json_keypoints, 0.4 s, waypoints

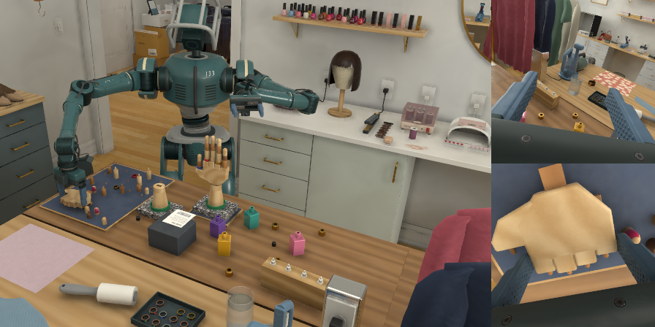R 565 -432 47, 1 0 -100, 51 86 0, 96. L 558 202 386, 100 7 -4, 7 -100 -1, 80. Base. Camera 2094 99 960, -89 6 -45, 5 100 3
{"right": {"points": [563.0, -431.5, 167.4, 535.2, -481.7, 47.2, 593.8, -381.8, 47.7]}, "left": {"points": [438.8, 194.2, 391.2, 561.8, 152.5, 386.0, 555.1, 252.0, 386.6]}, "base": [0.0, 0.0, 0.000]}

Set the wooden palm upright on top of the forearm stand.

{"right": {"points": [563.0, -431.5, 182.4, 537.7, -477.4, 62.2, 591.3, -386.1, 62.7]}, "left": {"points": [438.7, 194.2, 391.4, 561.7, 152.5, 386.2, 555.0, 252.0, 386.8]}, "base": [0.0, 0.2, 0.000]}
